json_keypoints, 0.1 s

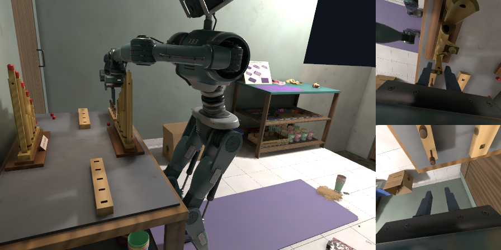R 400 -436 160, 0 -57 -82, 100 0 -1, 31. L 398 -118 158, 0 0 -100, 100 2 0, 31. Base. Camera 563 1011 456, -40 -85 -33, -91 40 8
{"right": {"points": [400.2, -366.8, 257.9, 374.0, -435.8, 159.8, 425.5, -435.5, 159.4]}, "left": {"points": [398.6, -118.6, 278.1, 423.8, -117.5, 158.0, 372.4, -118.7, 158.2]}, "base": [0.0, 0.0, 0.000]}

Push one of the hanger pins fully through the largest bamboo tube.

{"right": {"points": [400.2, -359.8, 253.9, 374.0, -428.8, 155.8, 425.5, -428.5, 155.4]}, "left": {"points": [394.5, -114.6, 311.1, 419.8, -113.5, 191.0, 368.4, -114.7, 191.1]}, "base": [-0.1, 0.2, 0.000]}
